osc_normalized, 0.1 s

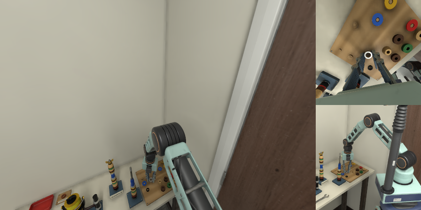R 486 317 27, 0 0 -100, 7 -100 0, 27. Base. Camera 11 156 799, 90 21 -38, 22 -97 0

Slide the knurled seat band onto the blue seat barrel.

[0.013, -0.007, 0.113, 0.000, -0.001, 0.012, 0.75, 0.000, 0.000, 0.000]
